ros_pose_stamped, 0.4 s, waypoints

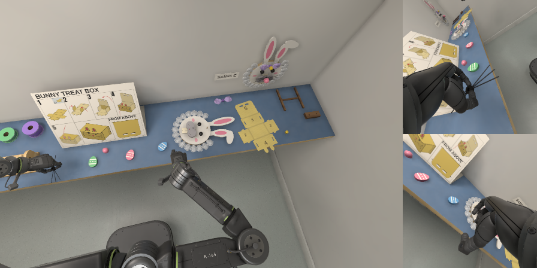R 389 -348 152, 0 0 -100, 100 0 0, 31, tips 13 9 91, 13 69 91, 5 37 62, -9 34 56, -18 32 50. L 492 182 86, 0 0 -100, -29 96 0, 6, tips 14 -25 90, 15 -50 92, 5 -37 53, -8 -36 48, -18 -35 43. Base. Camera 145 -347 1019, 38 -15 -91, -22 -97 7
right_pose: {position: {x: 0.3894, y: -0.3480, z: 0.1518}, orientation: {x: 0.707, y: 0.707, z: 0.000, w: 0.003}}
right_gripper: {position: 0.0314}
right_thumb: {thumb_x: 0.0126, thumb_y: 0.0089, thumb_z: 0.0912}
right_index: {index_x: 0.0127, index_y: 0.0693, index_z: 0.0914}
right_middle: {middle_x: 0.0055, middle_y: 0.0365, middle_z: 0.0621}
right_ring: {ring_x: -0.0085, ring_y: 0.0335, ring_z: 0.0555}
right_little: {little_x: -0.0181, little_y: 0.0324, little_z: 0.0498}
left_pose: {position: {x: 0.4923, y: 0.1816, z: 0.0857}, orientation: {x: 0.149, y: -0.989, z: 0.000, w: 0.002}}
left_gripper: {position: 0.0058}
left_thumb: {thumb_x: 0.0140, thumb_y: -0.0253, thumb_z: 0.0901}
left_index: {index_x: 0.0150, index_y: -0.0500, index_z: 0.0919}
left_middle: {middle_x: 0.0053, middle_y: -0.0374, middle_z: 0.0532}
left_ring: {ring_x: -0.0081, ring_y: -0.0356, ring_z: 0.0476}
left_little: {little_x: -0.0183, little_y: -0.0352, little_z: 0.0431}
base: {forward: 0.0000, left: 0.0000, turn_left: 0.000}

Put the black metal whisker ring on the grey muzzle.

right_pose: {position: {x: 0.3894, y: -0.3481, z: 0.1517}, orientation: {x: 0.707, y: 0.707, z: 0.000, w: 0.003}}
right_thumb: {thumb_x: 0.0129, thumb_y: 0.0093, thumb_z: 0.0913}
right_index: {index_x: 0.0126, index_y: 0.0694, index_z: 0.0914}
right_middle: {middle_x: 0.0055, middle_y: 0.0366, middle_z: 0.0622}
right_ring: {ring_x: -0.0086, ring_y: 0.0336, ring_z: 0.0557}
right_little: {little_x: -0.0178, little_y: 0.0324, little_z: 0.0498}
left_pose: {position: {x: 0.4726, y: 0.1741, z: 0.1005}, orientation: {x: -0.005, y: -1.000, z: 0.000, w: 0.002}}
left_gripper: {position: 0.0000}
left_thumb: {thumb_x: 0.0150, thumb_y: -0.0312, thumb_z: 0.0882}
left_index: {index_x: 0.0166, index_y: -0.0435, index_z: 0.0883}
left_middle: {middle_x: 0.0052, middle_y: -0.0374, middle_z: 0.0536}
left_ring: {ring_x: -0.0086, ring_y: -0.0362, ring_z: 0.0471}
left_little: {little_x: -0.0178, little_y: -0.0345, little_z: 0.0437}
base: {forward: 0.0000, left: 0.0001, turn_left: 0.000}
